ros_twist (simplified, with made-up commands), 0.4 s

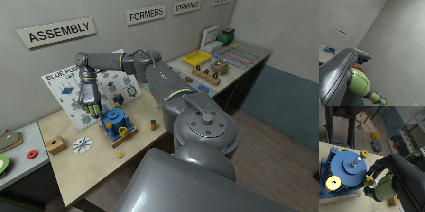R 479 -339 961, -4 7 -100, -57 82 8, 26, tips 15 26 124, 24 68 126, 6 67 125, -10 40 66, -22 39 59. L 434 335 1411, 95 -26 -16, -30 -91 -29, 96, tips 15 12 123, 21 -106 124, 4 -106 125, -13 -107 122, -28 -104 102. Base. Head -65 45. Camera 57 -74 1429, 30 -64 -71, -91 -43 0

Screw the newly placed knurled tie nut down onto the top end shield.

right_twist: {linear: {x: 0.000, y: 0.005, z: 0.001}, angular: {x: 0.01, y: 0.02, z: 2.01}}
right_gripper: {position: 0.026}
right_thumb: {thumb_x: 0.000, thumb_y: 0.000, thumb_z: 0.000}
right_index: {index_x: 0.000, index_y: 0.000, index_z: 0.000}
right_middle: {middle_x: 0.000, middle_y: 0.000, middle_z: 0.000}
right_ring: {ring_x: 0.000, ring_y: 0.000, ring_z: 0.000}
right_little: {little_x: 0.000, little_y: 0.000, little_z: 0.000}
left_twist: {linear: {x: -0.001, y: 0.002, z: 0.000}, angular: {x: 0.00, y: 0.00, z: 0.00}}
left_gripper: {position: 0.096}
left_thumb: {thumb_x: 0.000, thumb_y: 0.000, thumb_z: 0.000}
left_index: {index_x: 0.000, index_y: 0.000, index_z: 0.000}
left_middle: {middle_x: 0.000, middle_y: 0.000, middle_z: 0.000}
left_ring: {ring_x: 0.000, ring_y: 0.000, ring_z: 0.000}
left_little: {little_x: 0.000, little_y: 0.000, little_z: 0.000}
cmd_vel: {linear: {x: 0.000, y: 0.000}, angular: {z: 0.000}}
head: {pan: 0.00, tilt: 0.00}
